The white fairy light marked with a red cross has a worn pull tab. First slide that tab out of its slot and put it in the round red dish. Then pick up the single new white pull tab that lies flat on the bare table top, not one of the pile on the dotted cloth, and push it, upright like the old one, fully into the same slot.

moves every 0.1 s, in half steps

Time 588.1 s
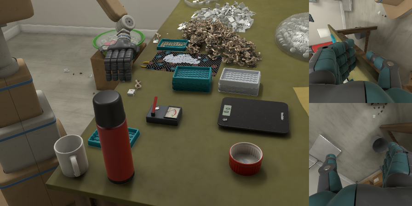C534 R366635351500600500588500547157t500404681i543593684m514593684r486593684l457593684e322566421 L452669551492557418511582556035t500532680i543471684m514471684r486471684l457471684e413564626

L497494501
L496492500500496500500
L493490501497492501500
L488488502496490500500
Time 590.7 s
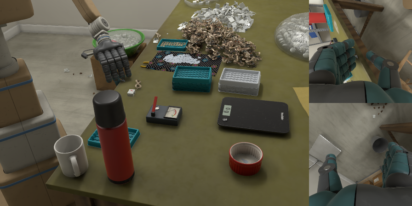C534 R366635351500600500588500547157t500404681i543593684m514593684r486593684l457593684e323566421 L449667549531557424483582554034t500532680i543472683m514472683r486472683l457472683e388563628

L494498498501484498500
L495498496500486500500
L498500499500490500500
L498502499
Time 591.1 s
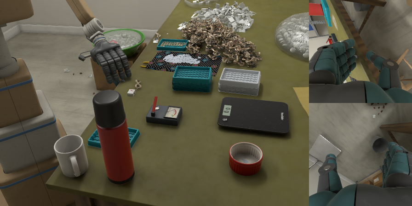C534 R366635351500600500588500547157t500404681i543593684m514593684r486593684l457593684e323566421 L449668548539558428477582553034t500532680i543472683m514472683r486472683l457472683e383564627

L498500499500498500500
hold
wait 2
L499498502
L499500502
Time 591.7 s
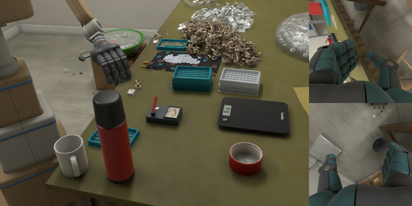C534 R366635351500600500588500547157t500404681i543593684m514593684r486593684l457593684e323566421 L449668548540558429476582553034t500532680i543472683m514472683r486472683l457472683e382564627

L498502499
L498502499
L497502501
L499502502
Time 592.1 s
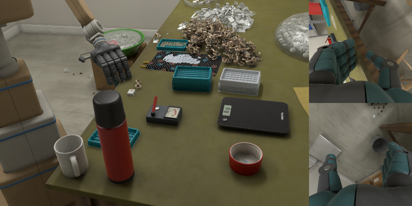C534 R366635351500600500588500547157t500404681i543593684m514593684r486593684l457593684e323566421 L449669548540558429477582553034t500532680i543472683m514472683r486472683l457472683e382565626

L499502502
L497502501
L497496501
L499496502
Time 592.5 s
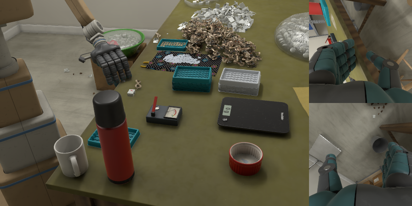C534 R366635351500600500588500547157t500404681i543593684m514593684r486593684l457593684e323566421 L449669548540558429477582553035t500532680i543471683m514471683r486471683l457471683e382565626

hold
Lr500501500
hold
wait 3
L497500501500504500500
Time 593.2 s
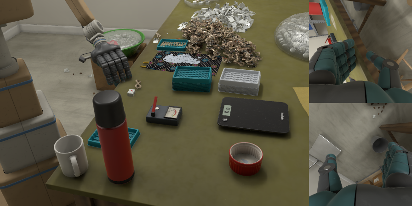C534 R366635351500600500588500547157t500404681i543593684m514593684r486593684l457593684e323566421 L449669548540558429477582553035t500532680i543471683m514471683r486471683l457471683e383565626

L498500499500510500500
L501500498500516500500
L501500498500522500500
L501502498500526500500
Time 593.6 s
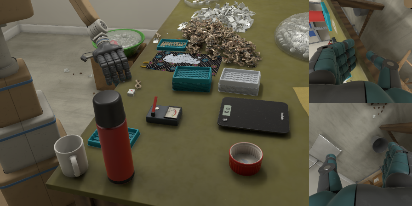C534 R366635351500600500588500547157t500404681i543593684m514593684r486593684l457593684e323566421 L449669547532557424483582555035t500532680i543471683m514471683r486471683l457471683e388565627

L503500499500530500500r500502500
L503500499502530501500
L503500497502530501500
L503500497502530501500
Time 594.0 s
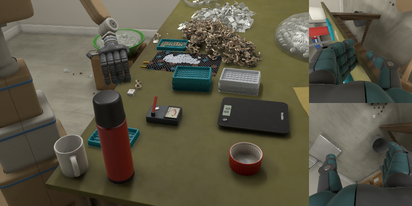C534 R366635351500600500588500547157t500404681i543593684m514593684r486593684l457593684e323566421 L450669547515557419496582557035t500532680i543471684m514471684r486471684l457471684e399565627

L503500497501530503500
L503500497501528503500
L503500497502526501500
L502498496502520501500
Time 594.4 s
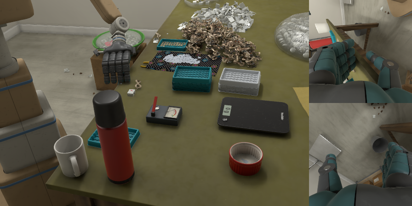C534 R366635351500600500588500547157t500404681i543593684m514593684r486593684l457593684e323566421 L451669546497557418507582557035t500532680i543471684m514471684r486471684l457471684e409565626

L500498496500514500500r500503500
L499500497500508500500
hold
hold
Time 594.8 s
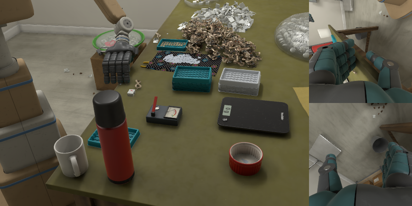C534 R366635351500600500588500547157t500404681i543593684m514593684r486593684l457593684e322566421 L451669545492557418511582556035t500532680i543471684m514471684r486471684l457471684e412566625

hold
L497496501
L497492501
L496492500500498500500r500503500
